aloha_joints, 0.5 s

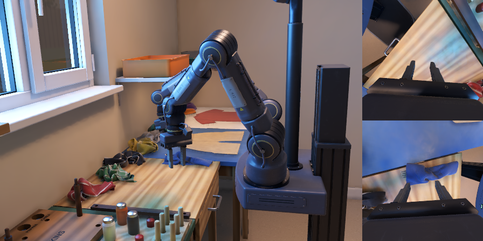R joints -4 45 -7 78 -15 72 -75, 506 -226 867, -25 0 -97, -96 13 25, 66. L joints -9 25 9 116 -31 50 -11, 387 134 891, 0 0 -100, 77 64 0, 39. Torso joints 468. Base. Camera 44 1354 1353, 25 -94 -23, -97 -25 -4
[-0.151, 0.431, 0.165, 2.026, -0.537, 0.870, -0.184, 0.36, -0.073, 0.785, -0.124, 1.365, -0.269, 1.263, -1.308, 0.60, 0.468, 0.000, 0.000, 0.000]

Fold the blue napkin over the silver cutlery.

[-0.151, 0.431, 0.165, 2.026, -0.537, 0.871, -0.184, 0.36, -0.003, 0.895, -0.036, 1.188, -0.316, 1.387, -1.662, 0.63, 0.468, 0.000, 0.000, 0.000]
